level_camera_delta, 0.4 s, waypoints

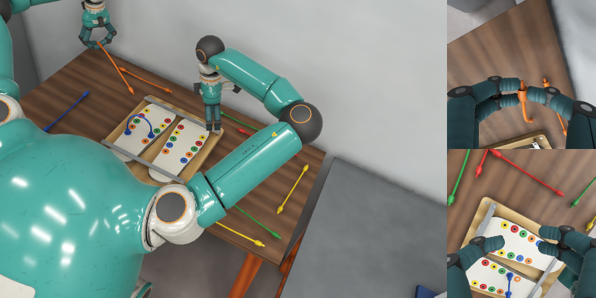R 93 822 792, 15 99 -6, 9 -7 -99, 41, tips 0 -30 130, 12 29 131, -12 29 131. L -297 871 1130, 0 100 0, 81 0 59, 6, tips 0 14 129, 12 -9 130, -12 -9 131. Base. Camera 1752, 12 76 64, 99 -15 0

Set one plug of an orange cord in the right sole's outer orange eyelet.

R500501500500500500501t500500500i500500500m500500500 L560384410502482506494t500495497i500505498m500505498 B500500500
